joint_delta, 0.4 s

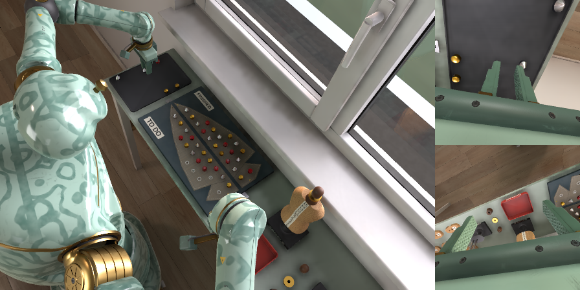R joints 147 71 -103 130 -106 130 -166, 342 -297 1094, 0 0 -100, 0 100 0, 110. L joints 105 84 -110 104 112 -89 58, 418 479 841, -1 1 -100, -18 98 1, 24. Torso joints 257. Base. Camera 202 -416 1847, 27 42 -87, 90 -44 7

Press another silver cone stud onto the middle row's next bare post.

L483513505447499517429500 B500500500
